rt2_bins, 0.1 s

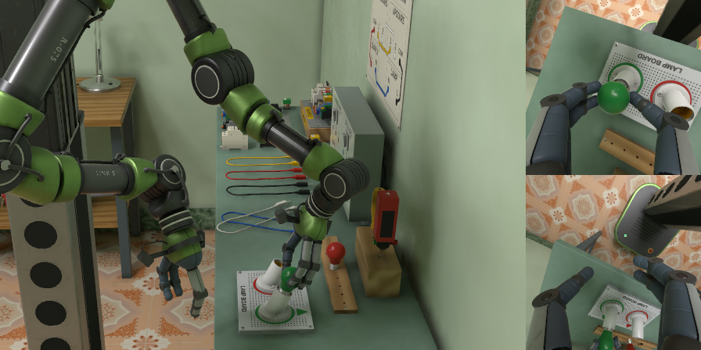R 161 -244 115, 0 0 -100, -57 82 0, 56, tips 0 -37 145, 12 36 146, -12 36 147. L 374 -147 99, -33 -30 -90, -31 93 -20, 36, tips 0 28 145, 12 -25 146, -12 -25 146. Base. Camera 227 -1395 906, 6 91 -42, 100 -6 1

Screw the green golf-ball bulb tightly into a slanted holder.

0 128 128 128 128 128 128 141 128 128 128 128 128 128 128 128 128 127 127 128 111 127 89 212 128 128 128 128 128 128 128 128 128 128 128 128
